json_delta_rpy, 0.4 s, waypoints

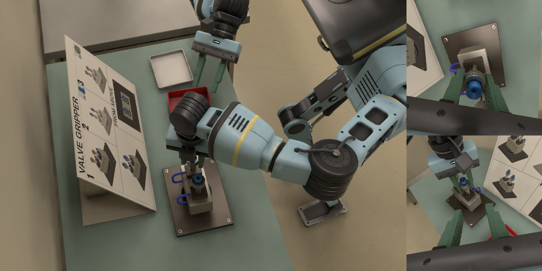R 499 70 244, 52 64 -56, 77 -64 0, 38. L 577 211 146, 1 0 -100, -85 52 0, 32. Base. Camera 728 820 1284, -15 -50 -85, -95 30 -1

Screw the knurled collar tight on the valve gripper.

{"right": {"position": {"x": -0.3, "y": -0.1, "z": 0.0}}, "left": {"position": {"x": 0.0, "y": 0.1, "z": 0.0}, "rotation": {"roll": 0.1, "pitch": 0.0, "yaw": -39.8}, "grip": 0.00}, "base": {"forward": 0.0, "left": -0.1, "turn_left": 0.0}}
